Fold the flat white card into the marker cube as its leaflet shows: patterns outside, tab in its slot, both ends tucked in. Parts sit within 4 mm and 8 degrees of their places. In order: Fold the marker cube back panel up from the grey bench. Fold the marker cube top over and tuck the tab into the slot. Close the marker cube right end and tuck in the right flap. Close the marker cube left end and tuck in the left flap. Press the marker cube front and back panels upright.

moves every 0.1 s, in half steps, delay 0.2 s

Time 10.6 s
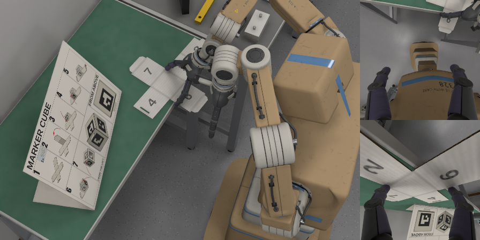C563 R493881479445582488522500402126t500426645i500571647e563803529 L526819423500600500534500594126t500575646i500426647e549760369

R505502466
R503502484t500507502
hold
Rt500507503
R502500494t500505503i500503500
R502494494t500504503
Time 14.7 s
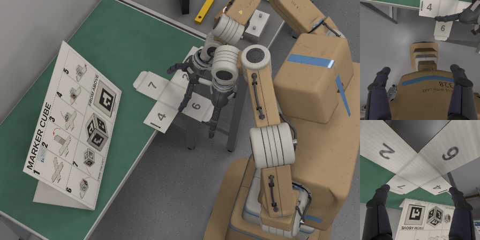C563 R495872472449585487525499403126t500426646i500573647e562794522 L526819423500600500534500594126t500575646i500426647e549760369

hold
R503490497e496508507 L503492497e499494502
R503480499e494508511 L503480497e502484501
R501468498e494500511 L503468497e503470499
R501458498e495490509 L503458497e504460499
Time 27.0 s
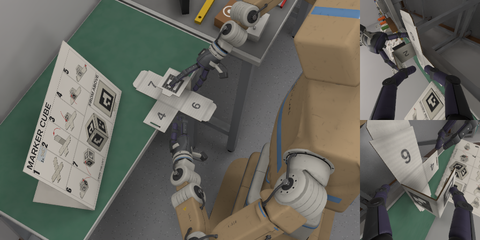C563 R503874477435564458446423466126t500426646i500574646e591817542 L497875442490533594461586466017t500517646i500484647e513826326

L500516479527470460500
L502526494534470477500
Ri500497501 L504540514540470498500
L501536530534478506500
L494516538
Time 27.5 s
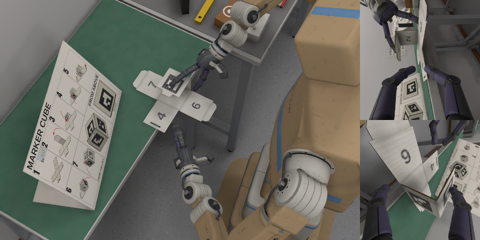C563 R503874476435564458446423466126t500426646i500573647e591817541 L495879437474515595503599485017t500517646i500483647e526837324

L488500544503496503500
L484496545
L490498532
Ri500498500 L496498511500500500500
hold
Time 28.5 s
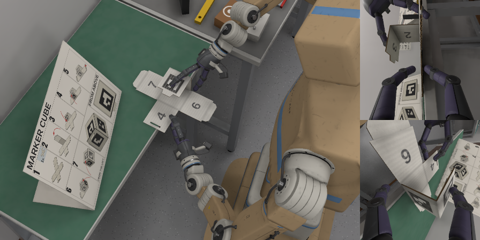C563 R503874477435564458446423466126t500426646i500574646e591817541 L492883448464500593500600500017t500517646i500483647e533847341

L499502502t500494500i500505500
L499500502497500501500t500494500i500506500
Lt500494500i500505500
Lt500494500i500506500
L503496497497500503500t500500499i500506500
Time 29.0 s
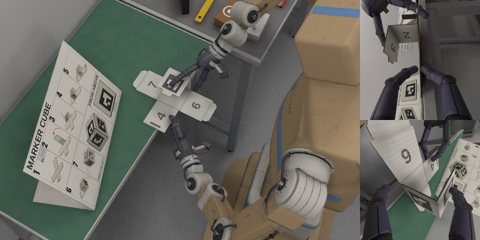C563 R503874477435564458446423466126t500426646i500574646e591817541 L492884449464500593500600499005t500510646i500488647e533847342

R503496499 L503494497490500505500t500493496i500510495
L501492498482500509500t500485492i500521488
L500488500477500514500t500477487i500528481
L500486500471500518500e464474482
Ri500497502 L503486499467502519500i500528483
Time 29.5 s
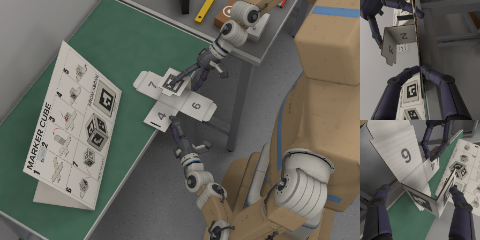C563 R503874477435564458446423466126t500426646i500574646e591817542 L492883449464506593496600492000t500508646i500493646e531846340

L502484501465500518500
L504484501465500518500
L506484502464500520500
Ri500497501 L505486504466500521500
L503486503466500521500
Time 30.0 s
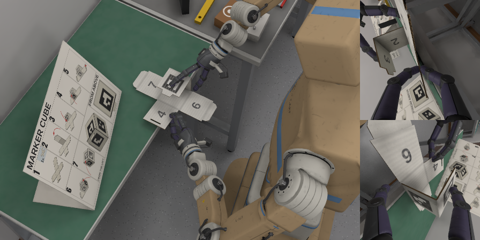C563 R503874477435564458446423466126t500426646i500574647e591817542 L492881449461527588480591464000t500507646i500493646e523840336

L505486506465500518500
Ri500498500 L505486506465500518500
L506486506464500520500e475484534
L506484508462500521500
L506484508462500520500
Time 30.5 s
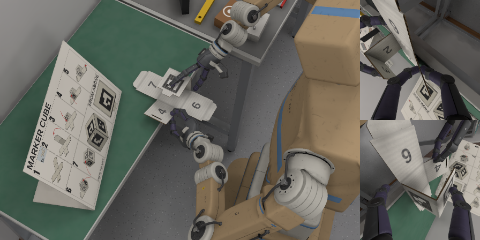C563 R503874477435564458446423466126t500426646i500574647e591817542 L493878450454547576464568436000t500507646i500493646e518837339

L510484509462500520500
L509486511464500520500
L509486511464500520500
L509488511465500518500
L509490511465498518500
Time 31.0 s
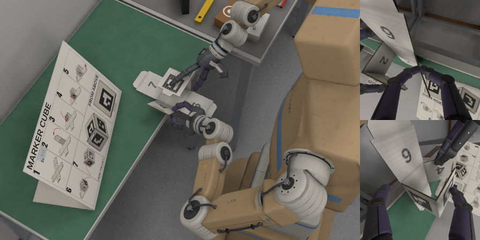C563 R503874477435564458446423466126t500426646i500574646e591817542 L494875453444559558454536419000t500507646i500493646e513833351

L511490512467498519500
L509492511470500516500
L508494509475500513500
L507496504484500510500
hold
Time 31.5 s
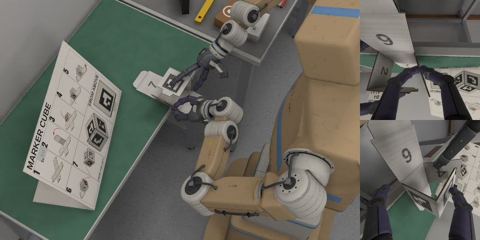C563 R503874477435564458446423466126t500426646i500574646e591817542 L496873456435564540451504413000t500507646i500493646e514831367

hold
hold
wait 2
L503498497
Ri500498501
hold
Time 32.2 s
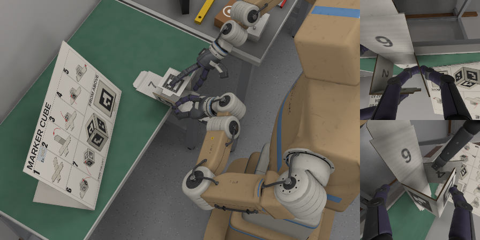C563 R503874477435564458446423466126t500426646i500574646e591817542 L496873456432564537451498413000t500507646i500493646e515830370

hold
L502498501492500504500
R502496501 L505496504485500508500
L507496504483500507500
R503498499 L506496502487500507500
L504496501490500505500
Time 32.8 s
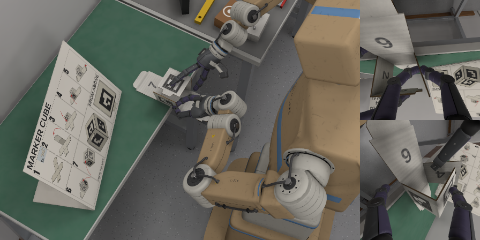C563 R503874477435564458446423466126t500426646i500574647e591817542 L496873456431564535451495413000t500507646i500493646e516830373

Ri500498501 L502496501492500506500
hold
R501498498 L503498499495500503500
L503498499495500503500
L502498501495500503500
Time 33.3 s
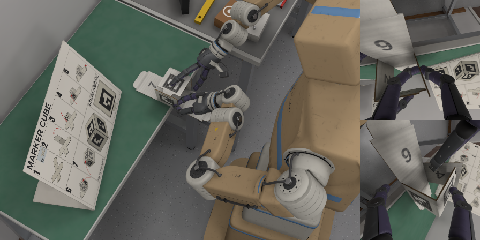C563 R503874477435564458446423466126t500426646i500574647e591817542 L497873458428563528452483414000t500507646i500493646e517829377

L502496501495500503500
R501500498 L503496499495500503500
hold
R501498496
hold
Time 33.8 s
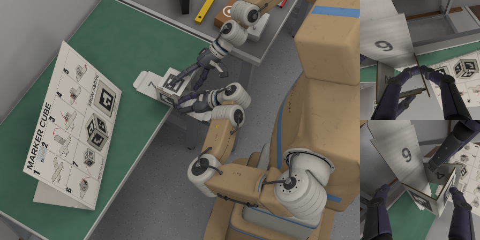C563 R503874477435564458446423466126t500426646i500574647e591817542 L497873458427563525452479415000t500507646i500493646e518829379

hold
L503496499495500503500
R503496499 L504496501492500506500
L505496504492500506500
L504498501492500506500
L504498501492500504500
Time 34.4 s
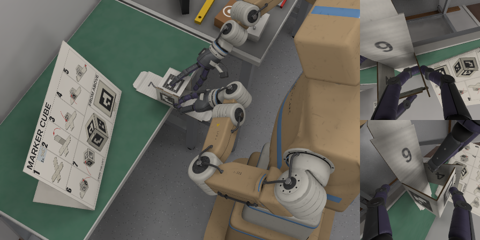C563 R503874477435564458446423466126t500426646i500574647e591817542 L497872458426563523453475416000t500507646i500493646e519829381

L502498501492500504500
L502498501
L503498499497500501500
hold
L501498498
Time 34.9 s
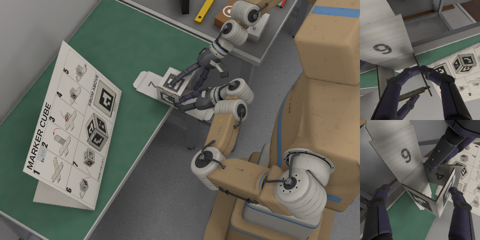C563 R503874477435564458446423466126t500426646i500574647e591817542 L498872459423561520454469417000t500507646i500493646e521828384

R501496498i500498500 L501498498500500500500
R504492499 L501496496510500495500
R510486503i500499500 L499496496520500490500
R511482504 L497498495525500487500
R508478500i500501500 L500498494525500487500
R507470498 L500498494525500487500
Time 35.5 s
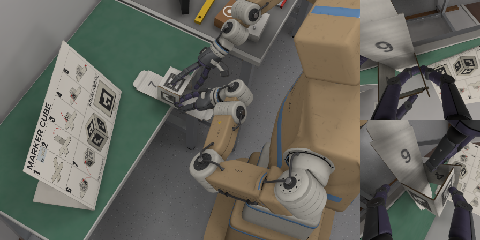C563 R504873478435564458446423466126t500426646i500572647e592816542 L498872459426563524453477415000t500507646i500493646e519829381

R505464497503498499500i500501500 L499496496524500489500
R497462489509490490500 L499498497515500492500
R490464478514480481500 L498498499
R483468474519476474500e407444477 L494498500
R483470476521476473500 L491496501
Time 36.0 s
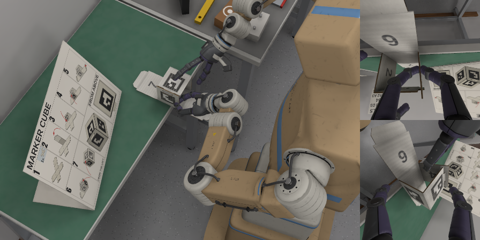C563 R505866478438566458446425462126t500426646i500574647e590811544 L498872459432564537452499412000t500507645i500493646e516830373

R481474481525476474500 L491496501
R481480488527478475500 L492498504
R478480491529480475500 L490498505
R478480491529480475500 L488498505
R478482489526480477500e427428420 L488496505
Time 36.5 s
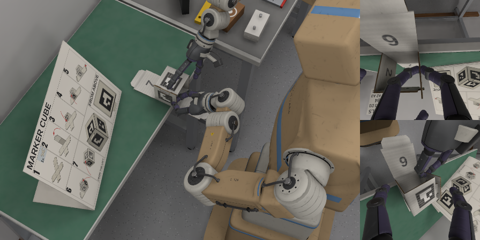C563 R501860473463585462442447438126t500426646i500574647e567797535 L495872460433564537452499412000t500507645i500493646e516830373

R480484490526480477500e432420409 L488496505
R481486494530482478500e438422397 L491496503
R480490496531484481500e447434381 L491498501502500501500
R484494497533486481500e457452365 L494498500
R486492498531486482500e467468364 L496494501
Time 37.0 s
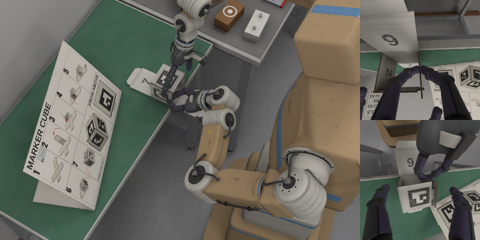C563 R496857472487597480447476418126t500426646i500574647e549779514 L492872462433564537452499413000t500507645i500493646e517829374

R492492498520490490500 L500496500
R498494499509496499500
hold
hold
hold
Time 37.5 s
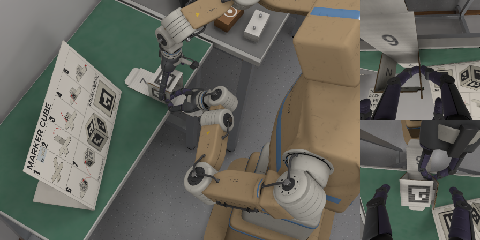C563 R492856472500600500454500411126t500426646i500574647e543771489 L490872462433564537452500412000t500507645i500493646e516830374

R505498497
R505504497t500505500i500495500 L501498498503500499500t500489495i500515493
R504516499500502500500 L501498498505500497500t500501500i500501500
R504528501t500505500 L503496499505500497500t500502500i500498500
R504532499t500504500i500496500 L503496499t500504500i500496500
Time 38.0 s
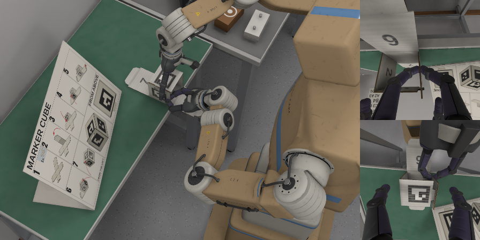C563 R492856472500600500454500411126t500427646i500573647e543772489 L490872462433564538452501413000t500507645i500493646e516830374

R504534499i500496500 L503498499t500510500i500490500
R503530499t500503500i500496500 L505502497t500511500i500489500
R504524499t500503500i500496500 L510504495t500507500i500492500
R504516499i500496500 L516502490i500497500
R504510499t500503500i500496500 L525496487
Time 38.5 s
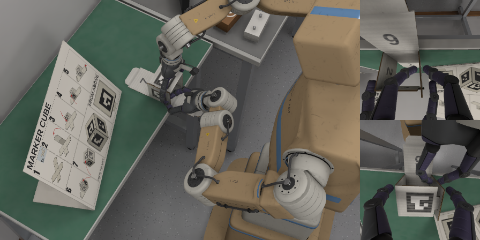C563 R492865472500600500454500411114t500434646i500565647e542777488 L491873462434564539452503413015t500517646i500485647e516830373

Rt500503500i500496500 L536492480
Rt500503500i500496500 L534488473500514506500
R504496501t500503500i500496500 L526486464499540516500
R504496501t500497500i500496500 L519484460499558523500
Ri500496500 L520484456500564525500
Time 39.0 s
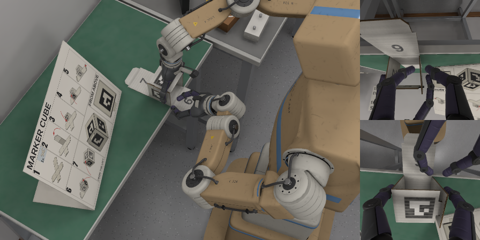C563 R492868472500600500454500411104t500439646i500559647e542779488 L497872458434562542448502415021t500519646i500482646e514829370

R506498502i500496500 L517488459499566525500e440378479
R507498504i500496500 L508492467497566524500e467434452
Ri500496500 L507494477499566525500e483480421
R506496502i500496500 L505494485500566527500e491492415
R508494502497500501500i500496500 L505496491500566527500e497494424
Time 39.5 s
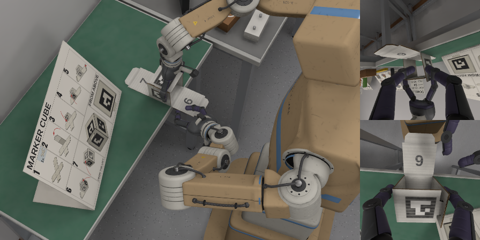C563 R493868473500600500454500411101t500436647i500554647e542779489 L502869449454551573412486454020t500519646i500482646e498804360

R508490507492500504500i500496500 L504498495500566525500e498490439
R508486513485500508500i500496500 L503496499500566525500e500490454
R509482519477500512500i500496500 L502496501499566525500e499490470
R510482522472500516500i500496500 L503496499498568527500
R511484524467500517500i500495500 L501496498498568527500e493480515
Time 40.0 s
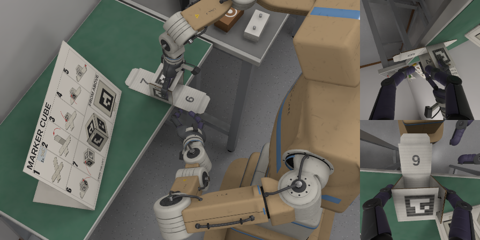C563 R493866474497600495454494412096t500436646i500548647e543778497 L503868447491544589407464509020t500519646i500482646e497802343

R512488523468498515500 L503494499499566525500
R512492523470498516500t500506500i500499500 L503496499499566525500
R510498520472500514500t500517501i500486499 L502496501498552520500
R509500519475500513500t500526500i500471495 L502494501499526510500
R507504513481500509500t500530499i500460490
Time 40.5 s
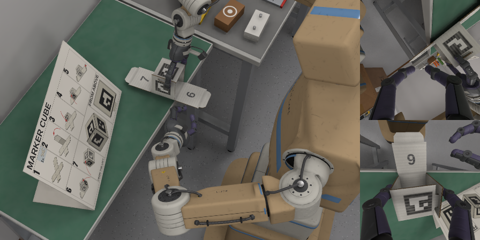C563 R495863479483594469457465417092t500436646i500545647e554781522 L505868447533548581439445557020t500519646i500482646e495797347

R506506506487500507500
R504510501t500528498i500458488
R503512499i500459489
R503512499498500499500i500460490
Rt500526499
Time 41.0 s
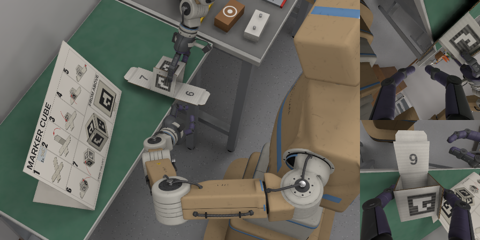C563 R495863482476587456460450423082t500445646i500544646e562785532 L505868447540550577449443564020t500519646i500482646e495795350

L502498501
hold
hold
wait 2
L502498501
hold
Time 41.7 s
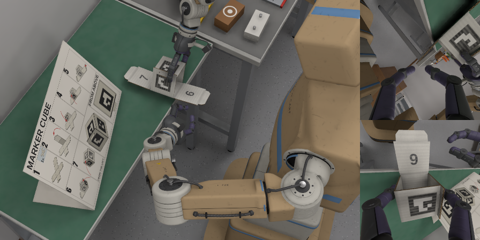C563 R495864482477587456460450423082t500446646i500545646e562786532 L505868447540550577448443564020t500519646i500482646e495795351

hold
hold
R501506496
R501504496
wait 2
R505502504491500503500
R507500511483500507500
R510500514478498510500
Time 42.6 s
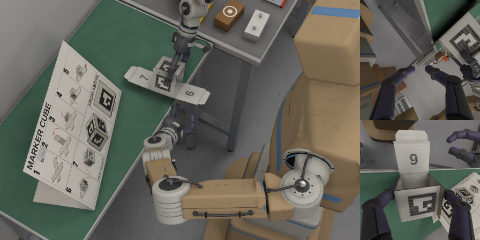C563 R495863482477587456460450423082t500445646i500544646e562785531 L505868447540550577448443564020t500519646i500482646e495795351

R510502514478500510500 L502496501
R508502509486500506500
hold
hold
hold
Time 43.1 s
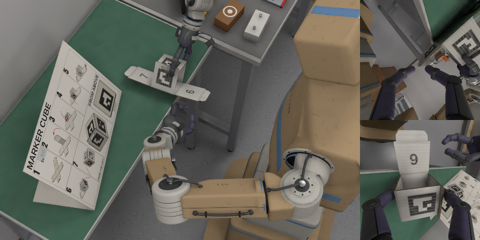C563 R497863485472577443464437431082t500445646i500544646e569790538 L505868447540550577448443564020t500519646i500482646e495795351

L518502516499492497500
L531506535497486495500
L539508544496482492500
L537506543496482492500
L531512541
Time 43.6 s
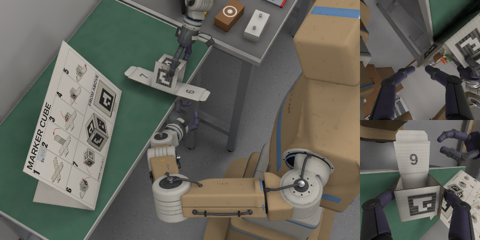C563 R497863485471577443464437432082t500445646i500544646e569790538 L509869452536550578443445561020t500519646i500482646e495797352

L520516536499494497500
L511514526495490488500
L509508519491484476500
L507504513488482471500
L503502505488482471500
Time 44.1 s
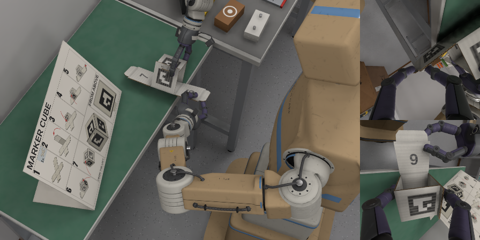C563 R497863486471577443464436432082t500445646i500544646e569790538 L514873462532550580432453557020t500519646i500482646e497802359

L501498503489480469500
L500494500487480469500
L500494500487480469500
L500494500486480470500
L500496500486480470500
